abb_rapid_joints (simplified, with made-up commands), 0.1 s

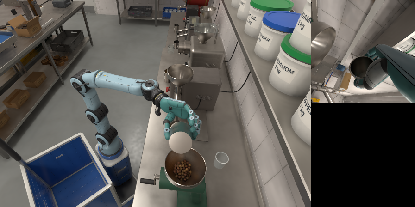R joints 64 -5 -10 98 -84 30 -1, 359 -596 541, -66 -75 -2, 75 -65 14, 70, tips 19 11 148, 25 98 149, 4 100 149, -15 95 145, -33 94 130. Camera 59 -835 1084, 43 55 -71, 79 -61 0
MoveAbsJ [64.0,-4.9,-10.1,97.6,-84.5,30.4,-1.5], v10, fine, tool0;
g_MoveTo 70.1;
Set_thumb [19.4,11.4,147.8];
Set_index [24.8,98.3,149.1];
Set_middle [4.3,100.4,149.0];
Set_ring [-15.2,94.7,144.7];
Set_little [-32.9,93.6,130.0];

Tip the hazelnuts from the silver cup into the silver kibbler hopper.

MoveAbsJ [63.3,-5.5,-10.4,97.4,-81.4,31.6,-1.7], v100, fine, tool0;
g_MoveTo 55.5;
Set_thumb [20.9,50.1,140.7];
Set_index [24.2,77.1,146.2];
Set_middle [4.7,88.3,147.0];
Set_ring [-15.0,91.0,144.4];
Set_little [-32.9,93.5,130.0];
